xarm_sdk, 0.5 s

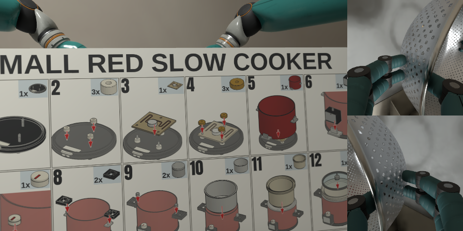R 595 -78 134, -1 63 -78, 1 -78 -63, 0, tips 0 -13 145, 12 3 145, -12 3 144. L 598 156 143, 0 -64 -77, 0 -77 64, 0, tips 0 11 145, 12 -6 145, -12 -6 145. Base. Head -4 29. Camera 199 -6 271, 87 -6 -48, -7 -100 0
right.set_servo_cartesian([594.6, -77.7, 134.1, -141.3, 0.1, 0.9])
right.set_gripper_position(0)
right.move_thumb(0.0, -13.1, 144.6)
right.move_index(11.5, 3.1, 144.8)
right.move_middle(-11.5, 2.6, 144.3)
left.set_servo_cartesian([598.1, 155.7, 143.2, 140.5, 0.0, -0.2])
left.set_gripper_position(0)
left.move_thumb(0.0, 10.7, 144.9)
left.move_index(11.5, -6.1, 145.0)
left.move_middle(-11.5, -6.0, 145.0)
base.move(0.0, 0.0, 0.0)
head.move(-3.9, 28.9)

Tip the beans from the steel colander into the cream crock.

right.set_servo_cartesian([594.6, -90.9, 69.3, -141.1, 0.0, 0.5])
right.move_thumb(0.0, 14.7, 129.0)
right.move_index(11.5, -15.0, 134.8)
right.move_middle(-11.5, -15.0, 134.1)
left.set_servo_cartesian([599.8, 167.0, 80.3, 139.5, 0.0, 0.8])
left.move_thumb(0.0, -17.3, 127.9)
left.move_index(11.5, 13.2, 134.8)
left.move_middle(-11.5, 13.0, 135.0)
base.move(-0.1, 0.1, 0.0)
